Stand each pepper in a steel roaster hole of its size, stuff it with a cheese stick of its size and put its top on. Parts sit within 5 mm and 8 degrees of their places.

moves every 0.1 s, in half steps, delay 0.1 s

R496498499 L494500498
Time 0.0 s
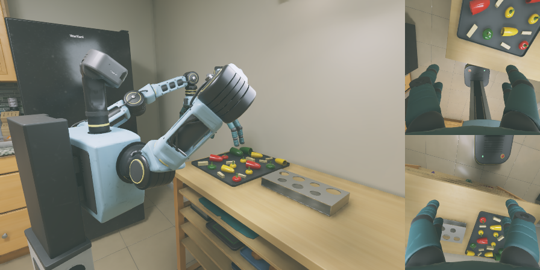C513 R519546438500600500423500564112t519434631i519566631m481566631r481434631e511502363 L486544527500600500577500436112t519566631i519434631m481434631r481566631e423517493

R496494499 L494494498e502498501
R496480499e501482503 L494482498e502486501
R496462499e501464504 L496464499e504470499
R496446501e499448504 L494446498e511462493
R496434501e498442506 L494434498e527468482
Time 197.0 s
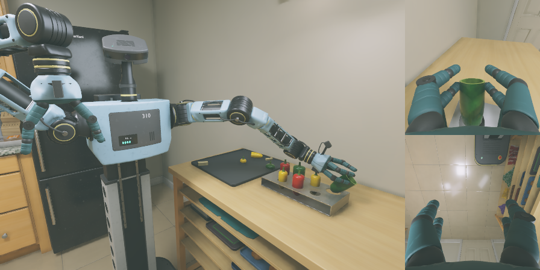C513 R426525361500600500580500560112t519434631i519566631m481566631r481434631e354482386 L639583437573529438435500424041t519529631i519471631m481471631r481529631e537523464

L476508521501500503500
L474502521504500506500
L474496521509500510500
L476496521512500515500
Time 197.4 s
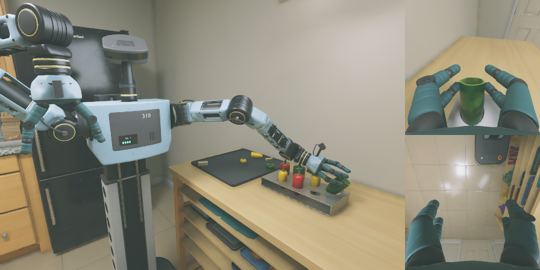C513 R426525361500600500580500560112t519434631i519566631m481566631r481434631e354482386 L635586440573530438435500424041t519529631i519471631m481471631r481529631e536521463

L476496519515500518500m500519495
L479498518517500519500
L483504513514500515500r500482496
L488510511509500511500
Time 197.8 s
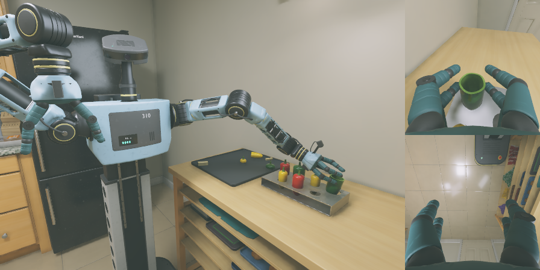C513 R426525361500600500580500560112t519434631i519566631m481566631r481434631e354482386 L631586444569541441435500424041t519529631i519471631m481471631r481529631e535516462

L494516506
L497516503503500503500t500506500i500494500m500513497r500488498
L497512501t500509500i500491500m500509497r500492498
Lm500508498r500494499
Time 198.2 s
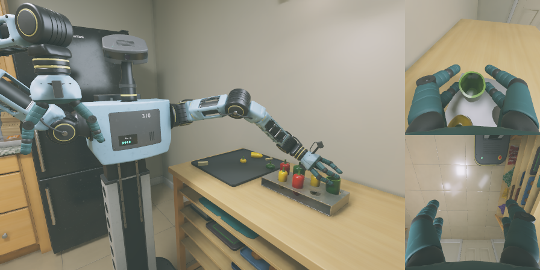C513 R426525361500600500580500560112t519434631i519566631m481566631r481434631e354482386 L630588445567547442435500424043t519530631i519471631m481471631r481529631e534516462

Lt500504500m500506498r500495498
Lm500505499r500496499
Lm500504499r500497499
Lm500503499r500498499
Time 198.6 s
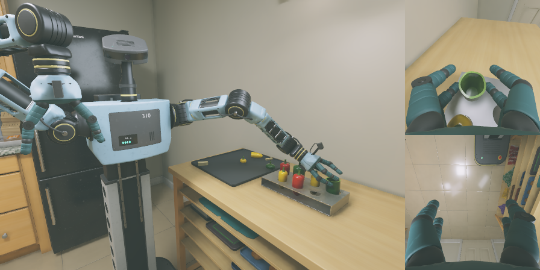C513 R426525361500600500580500560112t519434631i519566631m481566631r481434631e354482386 L630589445567547443435500424058t519537631i519463631m481470631r481531631e534516461

Lm500501499r500499499
Lm500500499r500500499
Lm500499500r500501500
Lm500498500r500502500
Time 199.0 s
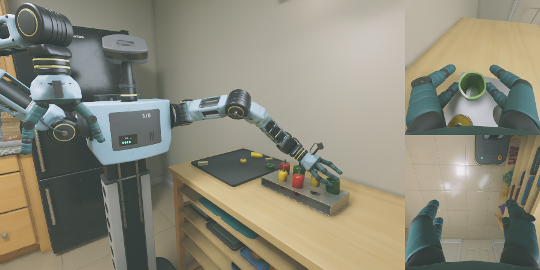C513 R426525361500600500580500560112t519434631i519566631m481566631r481434631e354482386 L630589445567547443435500424058t519537631i519463631m481469630r481532630e534516461

Lm500497501r500503500
Lm500496501r500504500
Lm500496501r500504501
Lm500496500
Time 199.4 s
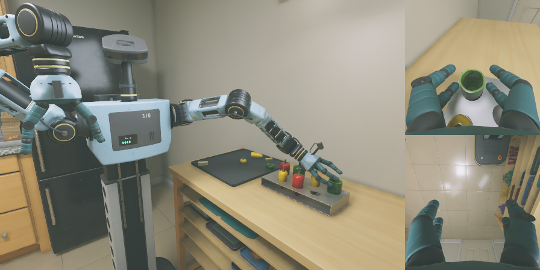C513 R426525361500600500580500560112t519434631i519566631m481566631r481434631e354482386 L630589445567547443435500424058t519537631i519463631m481466631r481534630e534516461

hold
Lr500501500
hold
hold
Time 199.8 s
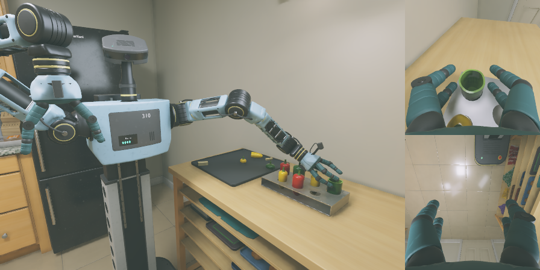C513 R426525361500600500580500560112t519434631i519566631m481566631r481434631e354482386 L630589445567547443435500424058t519537631i519463631m481463631r481537631e534516461

hold
hold
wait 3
L497486501
L497472501
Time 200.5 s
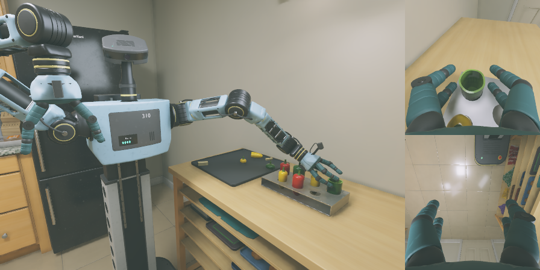C513 R426525361500600500580500560112t519434631i519566631m481566631r481434631e354482386 L630589445567547443435500424058t519537631i519463631m481462631r481538631e534516461

L497446503501500498500
L495426507505502498500t500495500i500505500m500505500r500495500
L488412521513506494500
L481408538522512491500t500495500i500505500m500505500r500495500
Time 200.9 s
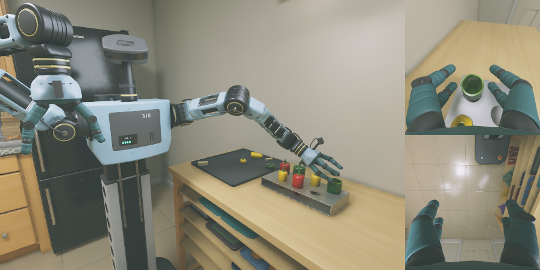C513 R426525361500600500580500560112t519434631i519566631m481566631r481434631e354482386 L630582445567547443435501424057t519537631i519463631m481463631r481537631e533511461

L473424560532518488500i500504500m500504500r500496500
L465444577539524484500t500494499i500509499m500509499r500491499
L458474589550530479500t500498500i500503500m500503500r500497500e486486491
L456494595555536477500t500501500i500499500m500499500r500501500e493502489
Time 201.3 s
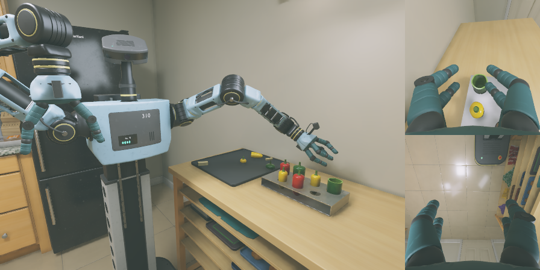C513 R425525361500600500580500560112t519434631i519566631m481566631r481434631e354482386 L626569454565552445429517432045t519531631i519469631m481469631r481531631e528502460

L456512597559540476500r500503500
L456518597558542478500t500502500
L455522599558542478500m500499500
L453524600558544480500
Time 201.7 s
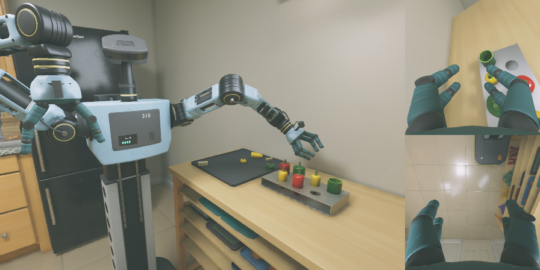C513 R426525361500600500580500560112t519434631i519566631m481566631r481434631e354482386 L619569470562561450421546459046t519532631i519469631m481469631r481531631e528502459

L452524602557546482500
L453526604556548484500
L453524606556550484500
L454524607554550485500
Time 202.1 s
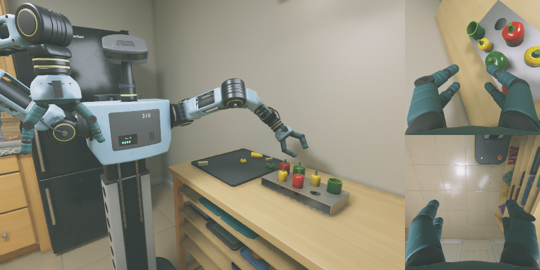C513 R426525361500600500580500560112t519434631i519566631m481566631r481434631e354482386 L611573487557570456422563499047t519532631i519469631m481468631r481531631e530507460

L454524607552552484500
L454524607551552486500
L454522607551554488500
L456520610550556490500e529546538
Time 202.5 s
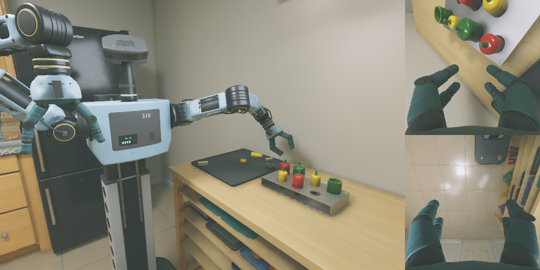C513 R426525361500600500580500560112t519434631i519566631m481566631r481434631e354482386 L603578505551577463435563542047t519532631i519469631m481468631r481531631e535512465

L456520610549556492500e530552542
L455520611548558491500
L457520612547558493500
L458520615544560494500
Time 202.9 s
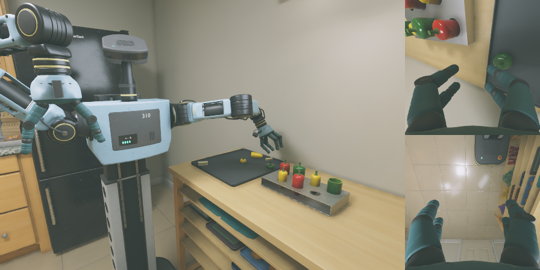C513 R426525361500600500580500560112t519434631i519566631m481566631r481434631e354482386 L596582524545585471458549577047t519532631i519469631m481468631r481531631e540520472

L458518615544560496500
L458516615543562498500
L460516615543562498500
L459516617540562499500
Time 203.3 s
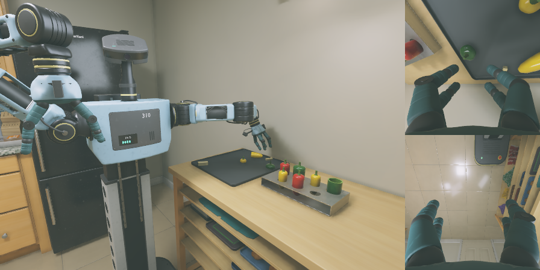C513 R426525361500600500580500560112t519434631i519566631m481566631r481434631e354482386 L589586544538590478491527596047t519532631i519469631m481468631r481531631e544527484

L458518621535556502500
L458520621529548502500
L462526610521534501500e494524585
L469530591513522500500
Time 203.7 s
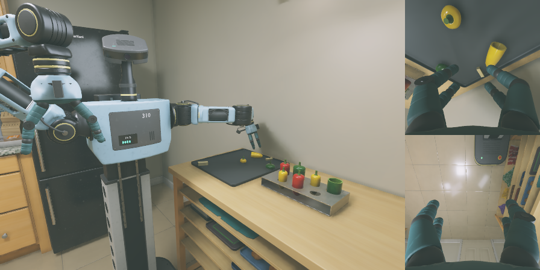C513 R426525361500600500580500560112t519434631i519566631m481566631r481434631e354482386 L582589565531594486525506597047t519532631i519469631m481468631r481531631e545532499

L478532558
L486528533504504499500
L494518513
hold
